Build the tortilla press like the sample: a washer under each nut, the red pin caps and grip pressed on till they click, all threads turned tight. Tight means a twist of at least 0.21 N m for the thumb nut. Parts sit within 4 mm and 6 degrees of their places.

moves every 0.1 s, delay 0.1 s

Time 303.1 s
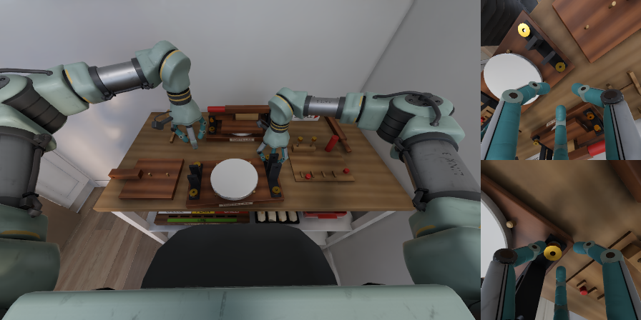C550 R529623360500600499598500520048t500465647i527515647m474515647e587550320 L456594353501600499401501516040t500528646i525486647m476486646e398539313

R516499514t500503500
R522498506t500504499
R523498497t500504499
R521498488t500504499
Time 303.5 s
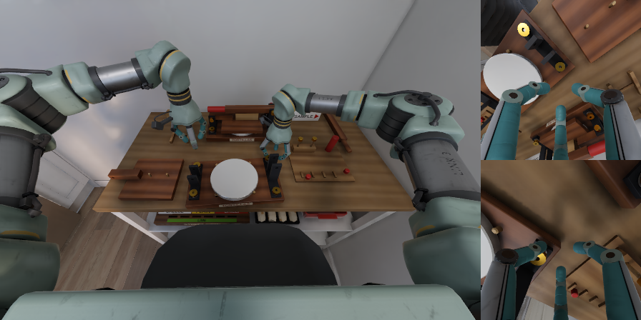C551 R533623364500600500598500519048t500466647i527515647m474515647e586549320 L456594353501600499401501517040t500528646i525486647m476486646e398538313

R515499480t500505499
R508500473
R498500472
R488500476
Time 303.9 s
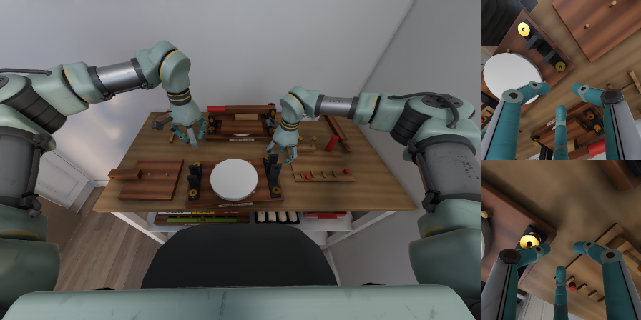C551 R537623359500600500598500519043t500473646i527515647m474515647e592549317 L456594353501600499401501516040t500528646i525486647m476486646e397538313

R482499485t500498500
R478499495t500496501
R479499504t500496501
R481499511t500495501
